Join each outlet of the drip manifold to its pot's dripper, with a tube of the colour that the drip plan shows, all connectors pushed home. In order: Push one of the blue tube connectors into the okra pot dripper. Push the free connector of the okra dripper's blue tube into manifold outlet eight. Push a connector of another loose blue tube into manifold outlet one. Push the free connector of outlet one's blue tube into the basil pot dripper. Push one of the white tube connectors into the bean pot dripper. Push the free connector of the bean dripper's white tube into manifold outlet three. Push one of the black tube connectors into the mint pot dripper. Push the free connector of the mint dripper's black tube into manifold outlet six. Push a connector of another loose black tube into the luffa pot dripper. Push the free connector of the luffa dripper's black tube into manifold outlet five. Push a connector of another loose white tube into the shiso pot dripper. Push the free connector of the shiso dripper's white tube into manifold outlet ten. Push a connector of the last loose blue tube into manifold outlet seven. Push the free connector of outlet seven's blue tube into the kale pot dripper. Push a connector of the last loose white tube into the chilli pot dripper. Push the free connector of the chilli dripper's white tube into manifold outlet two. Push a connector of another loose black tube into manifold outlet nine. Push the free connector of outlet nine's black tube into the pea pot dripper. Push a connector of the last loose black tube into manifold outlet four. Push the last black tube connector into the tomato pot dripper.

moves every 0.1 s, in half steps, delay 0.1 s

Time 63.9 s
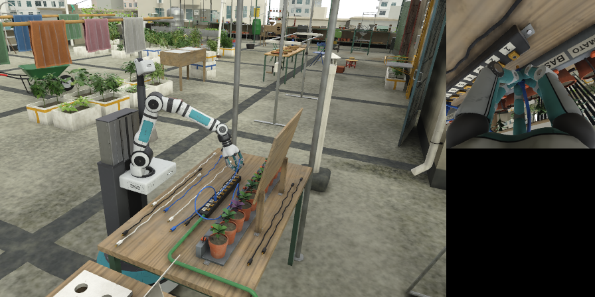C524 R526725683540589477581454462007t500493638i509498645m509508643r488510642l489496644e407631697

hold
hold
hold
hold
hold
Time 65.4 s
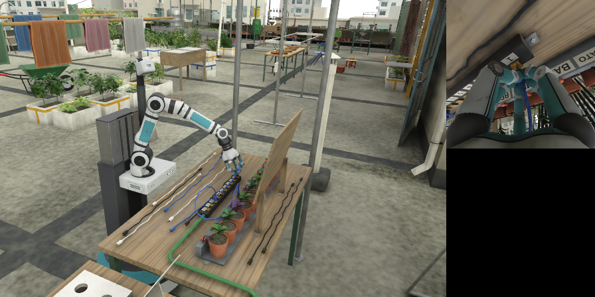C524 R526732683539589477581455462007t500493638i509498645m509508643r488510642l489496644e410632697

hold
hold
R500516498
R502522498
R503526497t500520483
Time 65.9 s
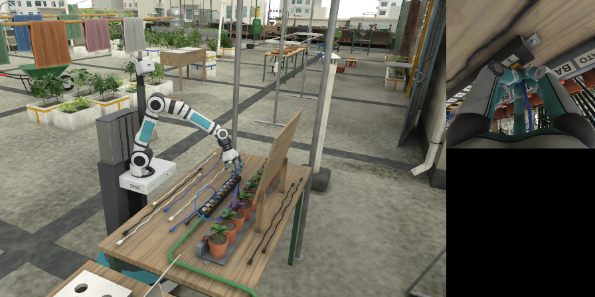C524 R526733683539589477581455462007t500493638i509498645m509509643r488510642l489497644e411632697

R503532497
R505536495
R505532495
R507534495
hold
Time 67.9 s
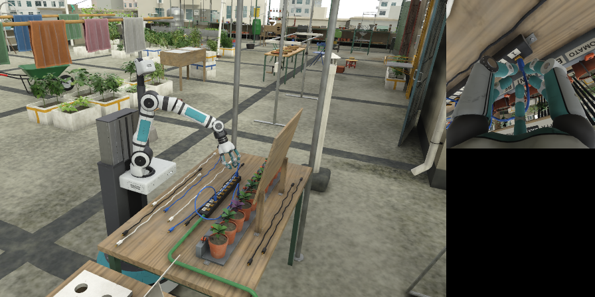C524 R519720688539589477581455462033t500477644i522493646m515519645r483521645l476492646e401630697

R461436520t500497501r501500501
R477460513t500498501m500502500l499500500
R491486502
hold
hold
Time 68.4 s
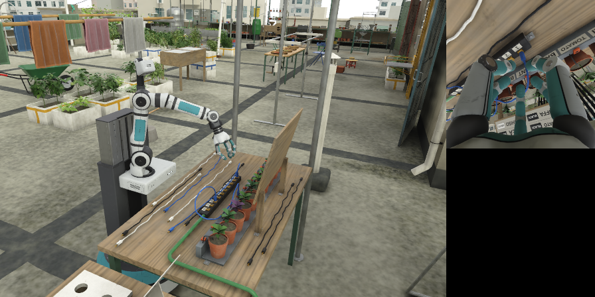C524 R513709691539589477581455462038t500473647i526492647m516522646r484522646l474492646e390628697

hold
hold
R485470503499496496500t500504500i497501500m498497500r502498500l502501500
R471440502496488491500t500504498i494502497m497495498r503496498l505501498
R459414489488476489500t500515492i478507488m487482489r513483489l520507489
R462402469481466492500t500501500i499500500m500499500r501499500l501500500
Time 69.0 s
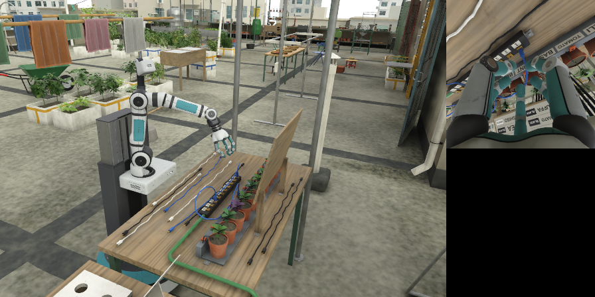C524 R510703691542588478581452466034t500476646i524493646m514520646r485520646l476492646e384628697

R482404443477466495500t500503499i495501498m497496498r503496498l504502498
R504414419474470498500t500509496i488504493m492489493r508489493l512504493
R506430401472478504500t500497501i503499502m502503502r498503502l496499502
R494446390474484506500t500504498i494502497m496495497r504495497l506502498
R479462383475488509500t500490505i513496507m507510506r493510506l489496507
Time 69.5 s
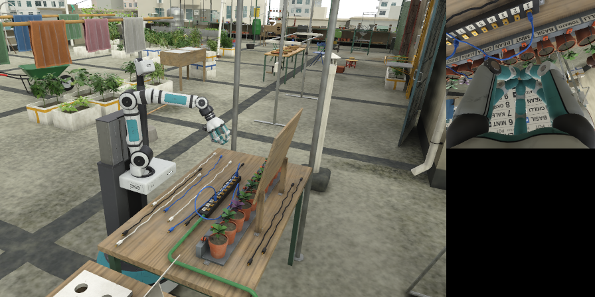C524 R507680674552581473584446501008t500486641i510496640m506509640r493509640l489496640e372629697

R467472382477490513500l492497505
R456484384478492516500r494508505
R448494386480492518500m503504502
R440500390481492520500
R433508395483494521500
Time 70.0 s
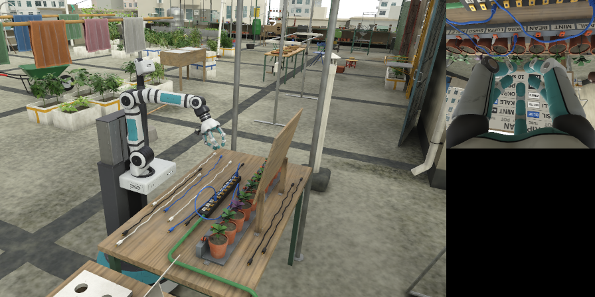C524 R497673643545581462589459520030t500476646i522493647m513518646r487519646l478493647e373629700

R426516400485492523500
R418522406488492526500
R412528415490490528500
R407534422491488531500
R403542429495486532500
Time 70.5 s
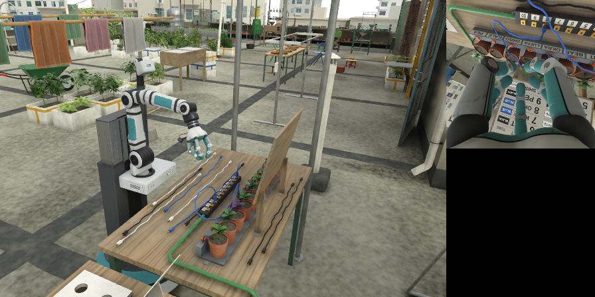C524 R477677617531584455593482532031t500476646i522493647m513519646r486519647l478493647e374629703

R407548432498482534500
R427556422502478535500
R451562409507476534500
R464574402511472535500
R472582406513468534500
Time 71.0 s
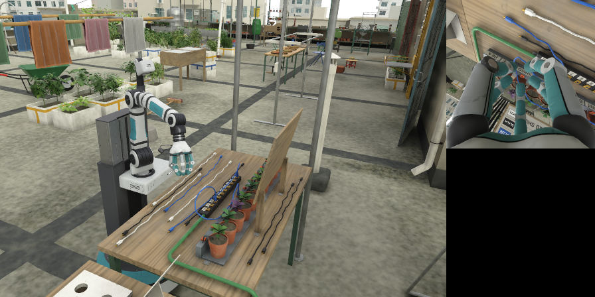C524 R456691596513591460586510549031t500476646i522493647m513519646r486519647l478493647e382628698

R478590415516464530500
R482598426517462526500
R486608442519460525500
R492610455520460523500
R498598473517474516500
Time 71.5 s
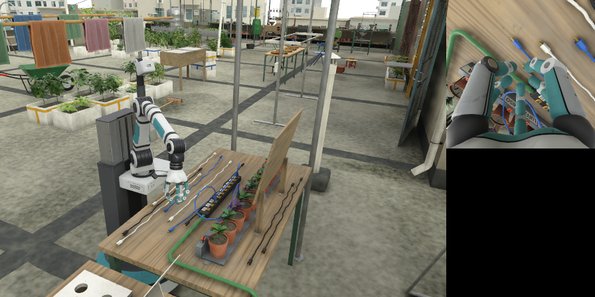C524 R450720573497598478556520580031t500476646i522493647m513519646r486519647l478493647e401634668

R501576488512490509500
R500540498505500503500
hold
R498498502500500500500
hold
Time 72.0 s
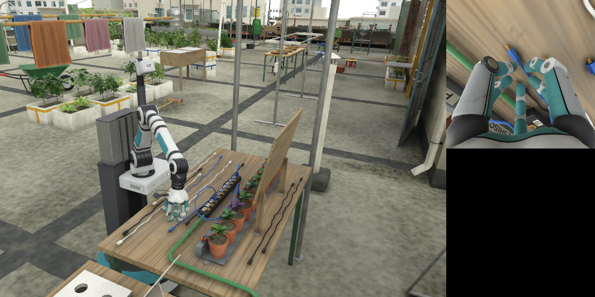C524 R450734571492599486549516586031t500476646i522493647m513519646r486519647l478493647e405638662

hold
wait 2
R500498502
R499498504
hold
hold
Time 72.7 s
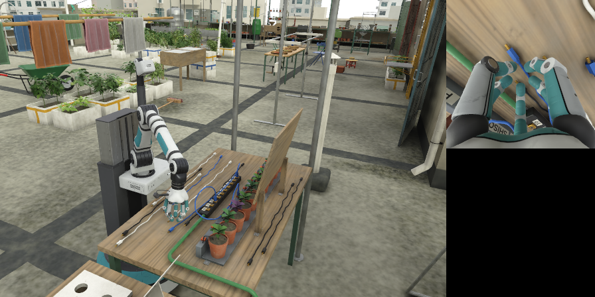C524 R450734571492599486549516586031t500476646i522493647m513519646r486519647l478493647e405638662

hold
R491512486500498500500
R482526471
R480530469
R485524476
R489522485
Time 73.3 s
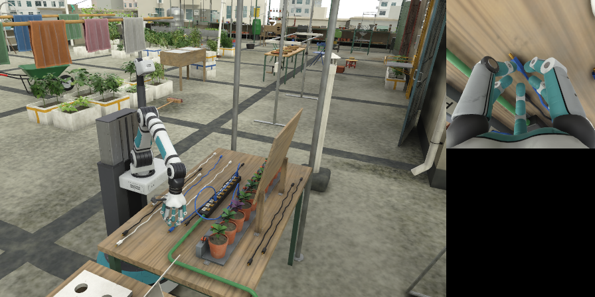C524 R447739565492599486548516586031t500476646i522493647m513519646r486519647l478493647e405641657

R493522494
R498520500
R500516502
R500510502
Rt500501500
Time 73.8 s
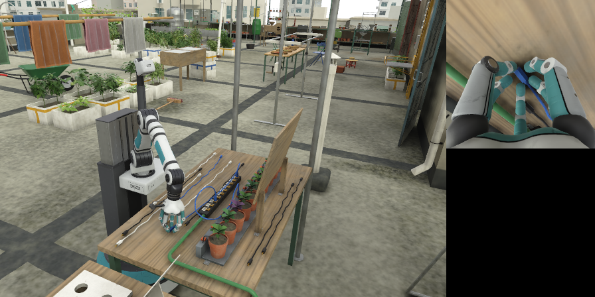C524 R446744564492599486548516586031t500476647i522493647m514519646r487519646l478493647e406642655

R498502502500498500500
hold
hold
Rt500502500
Rt500501500i497501500m499498501r502498501l504501500
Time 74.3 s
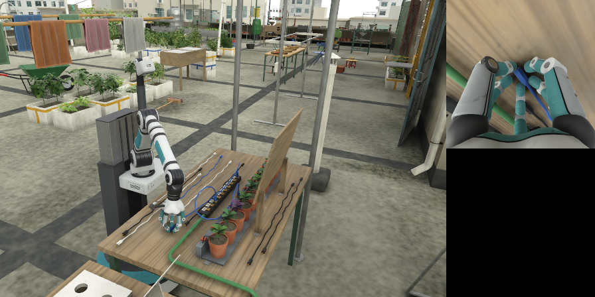C524 R446744564492599486547516587031t500476647i522493647m513519646r486518646l478493647e406642655

Ri495502500m498496501r503497501l505502500
Rl505502500
R500504500i495502500r503496500l506502500
Ri495502500m500500499r501499500l506502500
R498504500i495502499r500500499l506502499
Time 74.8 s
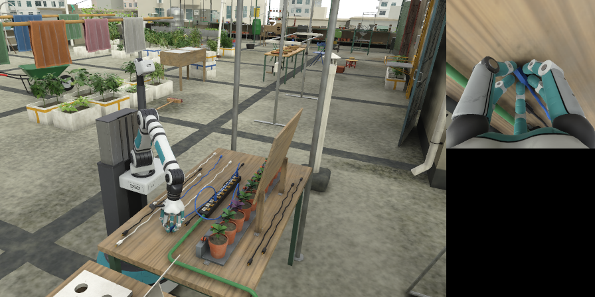C524 R446744564492599486547516587027t500475647i518494647m512516647r488516647l483494647e406642655

Rt500501499i494502499l506502499
Ri499500500l506502500
Rt500504498i496501498m497497498r503496498l504501498
Rm497496498r504495498
R500500502495500503500
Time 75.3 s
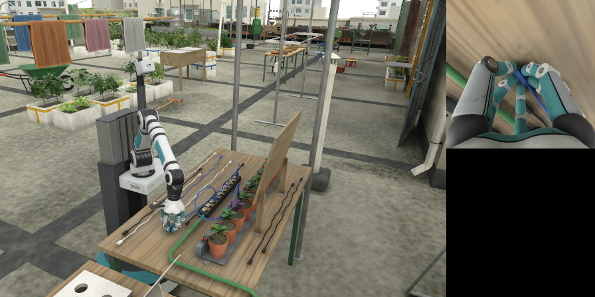C524 R446744564492599486547516587028t500476647i515496647m513517646r489516647l488496648e406642655

R499496504486500509500r503496499
R501494506477500511500
R501494506475500513500
R501496504481500510500
R502496502491500504500
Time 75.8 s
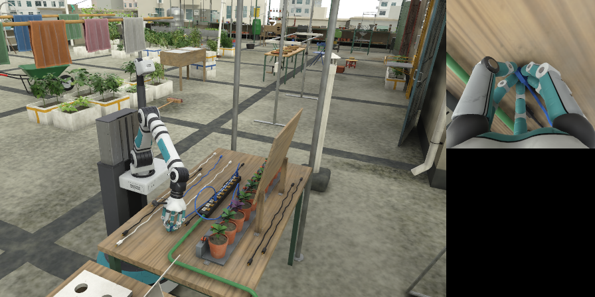C524 R446743564485595472545532583025t500477646i514496647m512516646r489515647l488496647e407640659

hold
hold
hold
hold
Rt500506498i491504495m494494497r507493495l508503495
Rt500518491i475509482m484480485r517479482l524508482
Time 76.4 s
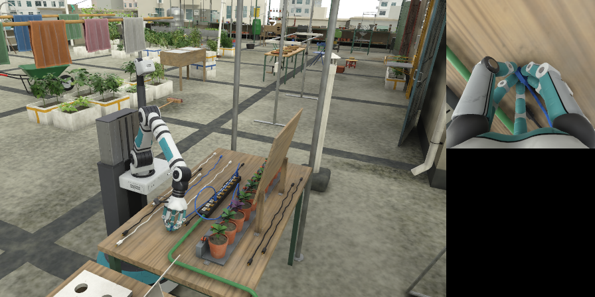C524 R446743564483593468545536582025t500477646i514496647m512516646r489515647l488496647e407639660

R498498502t500530480i460513462m475467466r526467463l538513462
Rt500533473i457514450m472464453r527463451l542514450
R498500502t500525478m472466455r527465453l542516450
R498500502t500522481i457515450r527466454l542515450
R498490502t500520483r527469455
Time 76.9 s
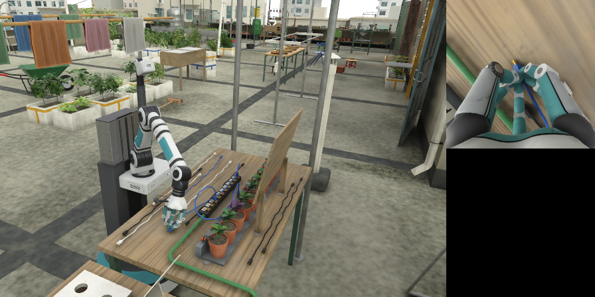C524 R446743564483593468545537582003t500494638i510496645m510506643r491506643l492498644e407639661

R498472500m473470457r527469455l542513450
R498450500
R498440502l542514450
R500456502t500520482
hold
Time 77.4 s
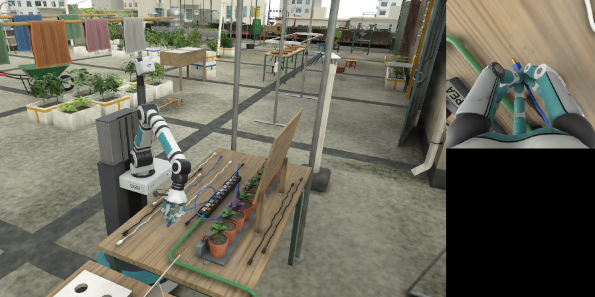C524 R446732564483593468545536582002t500494638i510495645m510506643r492506643l492497644e405637664

hold
hold
hold
hold
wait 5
Ri457515450l543514450
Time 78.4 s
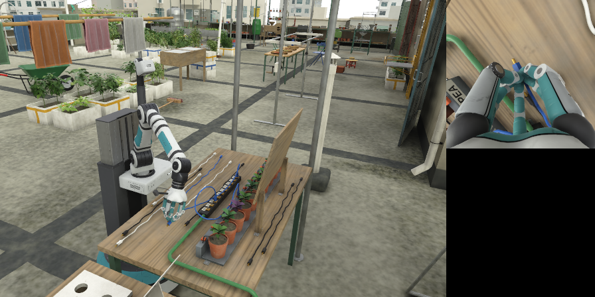C524 R446732564483593468545536582002t500495638i510495645m510506643r492506643l492497644e405637664

hold
hold
hold
hold
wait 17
R504470509495500497500
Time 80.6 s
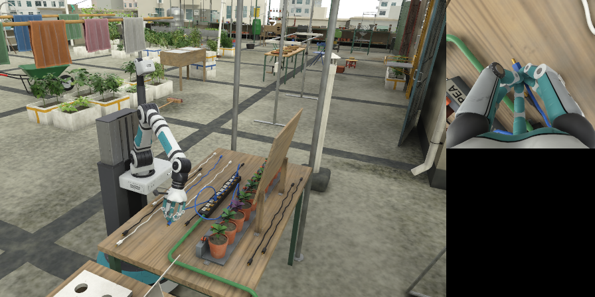C524 R446732564483593468545536582002t500495638i510495645m510506643r492506643l492497644e405637664

R514440521489500493500
R530416541481512484500
R543412557475526472500
R553416567475528466500
R559426575477526464500
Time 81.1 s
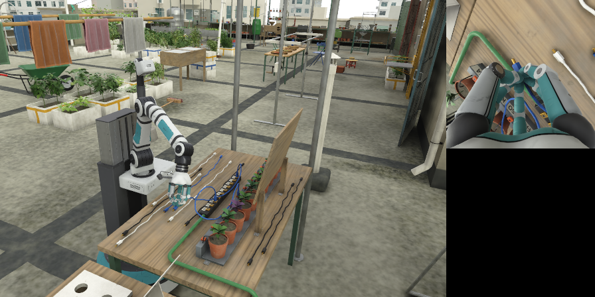C524 R456712575494588453563540567002t500495638i510495645m510506643r492506643l492497644e397630680

R564436580482524463500
R566446582484522462500
R567454585488520461500
R571460587493516457500
R573464588497514456500
